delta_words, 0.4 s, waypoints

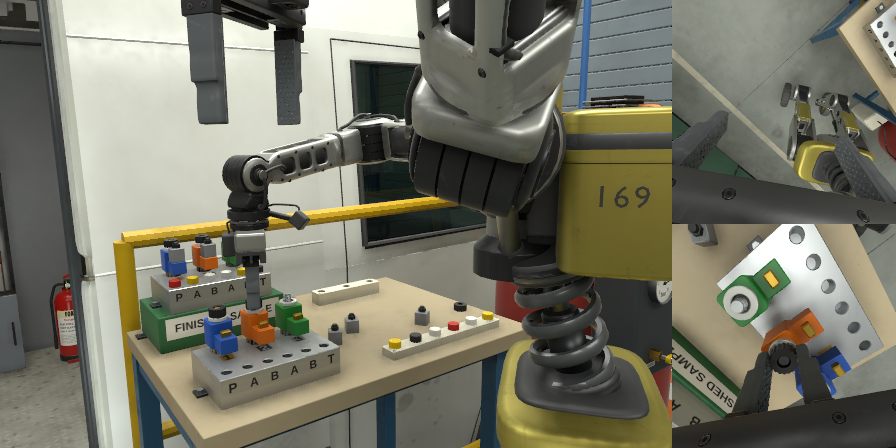R -145 269 848, 0 100 0, 16 0 -99, 26. L -66 -21 442, 0 100 0, 37 0 93, 110. Base. Camera 391, 0 17 99, 100 2 0

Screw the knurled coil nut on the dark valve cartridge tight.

R left 1 away 1 cw 41 close 8 L right 0
